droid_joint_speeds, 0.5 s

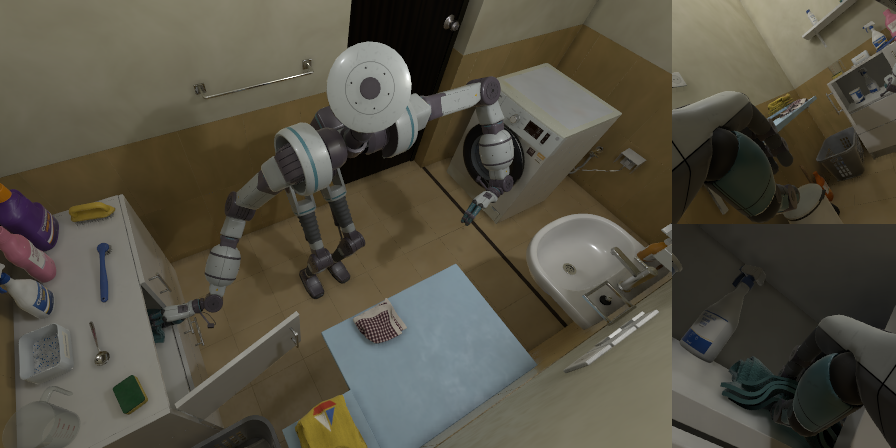R joints -5 17 36 72 -73 -64 128, 29 -897 530, -20 -80 -57, -12 -55 82, 8, tips 21 45 153, 30 73 154, 5 73 155. L joints 25 92 -47 90 5 72 41, 412 506 766, 15 -63 -76, -21 74 -65, 24, tips 21 -36 153, 30 -80 154, 6 -81 154. Torso joints 414. Base. Camera 813 -607 2055, -45 36 -82, 55 83 6

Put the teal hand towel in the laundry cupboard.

[-0.01, 0.00, 0.01, 0.02, 0.01, 0.01, -0.02, 0.75, 0.000, -0.010, 0.001, -0.001, 0.006, 0.000, 0.000, 0.005, 0.000, 0.00, 0.00, 0.00, 0.00, 0.00, 0.00, 0.00, 0.80, 0.000, 0.000, 0.000, 0.000, 0.000, 0.000, 0.000, 0.000, 0.000, 0.000, 0.000, 0.000, 0.000]
